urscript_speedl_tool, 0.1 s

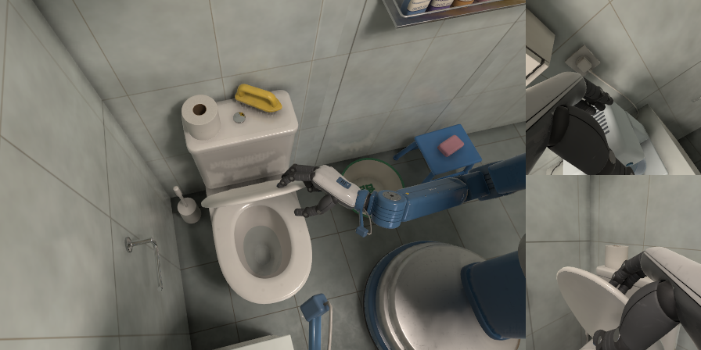R 87 1034 371, -73 68 -5, -48 -46 75, 75, tips 21 19 177, 34 117 178, 9 114 178, -14 57 94, -31 56 85. L -41 598 -93, 0 100 0, 97 0 23, 136, tips 22 15 175, 30 -149 177, 6 -149 178, -18 -150 173, -40 -147 146. Camera 1849, 0 92 40, 100 0 0

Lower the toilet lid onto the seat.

speedl(in_tool([0.025, -0.225, 0.085, -0.08, -0.01, -0.03]), a=5) # right
rq_move(119) # right
set_thumb([0.000, 0.000, 0.000]) # right
set_index([0.000, 0.000, 0.000]) # right
set_middle([0.000, 0.000, 0.000]) # right
set_ring([0.000, 0.000, 0.000]) # right
set_little([0.000, 0.000, 0.000]) # right
speedl(in_tool([0.000, 0.000, 0.000, 0.00, 0.00, 0.00]), a=5) # left
rq_move(0) # left
set_thumb([0.000, 0.000, 0.000]) # left
set_index([0.000, 0.000, 0.000]) # left
set_middle([0.000, 0.000, 0.000]) # left
set_ring([0.000, 0.000, 0.000]) # left
set_little([0.000, 0.000, 0.000]) # left
